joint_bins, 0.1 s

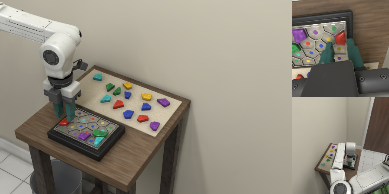R joints -27 91 98 129 -85 -83 97, 583 -181 69, 0 0 -100, 32 95 0, 30. Torso joints 394. Base. Camera -245 -476 836, 78 5 -63, 10 -99 4

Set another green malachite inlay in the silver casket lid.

129 127 126 121 127 126 108 91 128 128 128 128
